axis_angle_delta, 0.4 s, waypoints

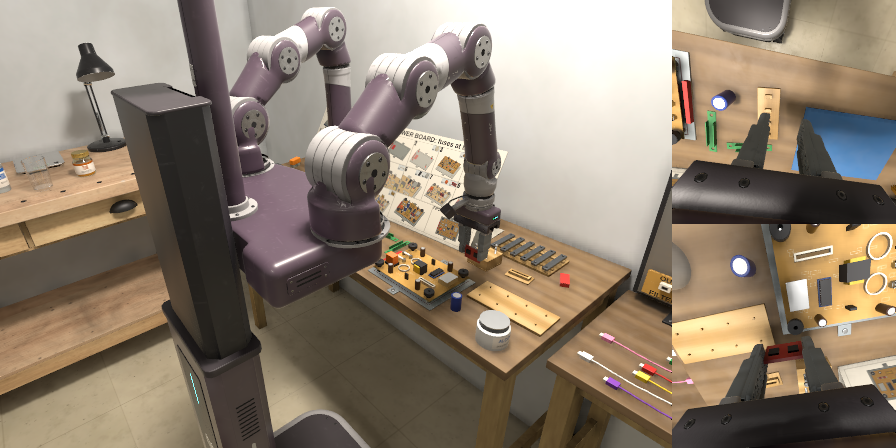R 467 -146 104, 1 0 -100, 0 100 0, 43. L 369 237 107, -2 -1 -100, 0 100 -1, 35. Base. Camera -324 -693 678, 51 72 -47, 80 -60 -5

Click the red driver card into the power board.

right position: -8.8 4.4 -0.3; rotation: 0.00 0.10 -0.99 1.0; gripper: 3.3
left position: 0.0 0.0 0.0
base: 0.0 0.0 0.0
